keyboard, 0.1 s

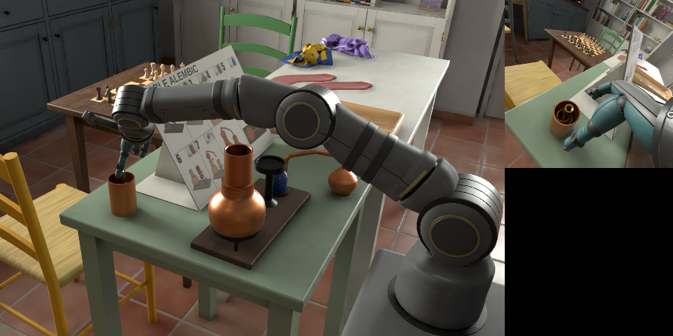R -237 512 937, -31 95 7, 24 0 97, 81, tips 12 -11 103, 20 88 105, 6 90 105. Base. Camera 645, 2 48 88, 100 -4 0

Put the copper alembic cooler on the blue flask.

> a1 f1 w1
